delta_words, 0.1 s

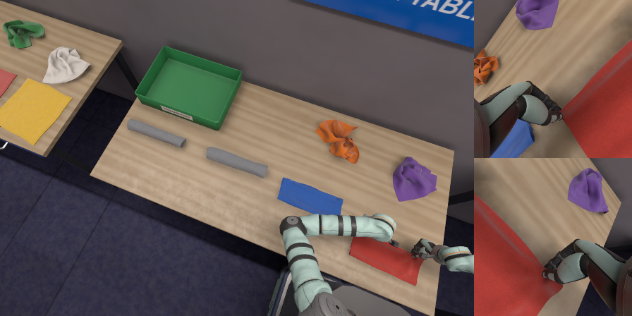R 697 1097 -3, -17 90 -40, 34 44 83, 0, tips 14 33 105, 17 44 106, 5 39 106. L 493 1097 86, -17 90 -40, -35 -43 -83, 0, tips 12 -35 105, 16 -44 106, 4 -37 103. Base. Camera 1122, 0 94 34, 100 0 0

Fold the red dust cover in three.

R right 0t500515494i500489496m499496497 L right 0t502486494i500513495m500500499 B500500500
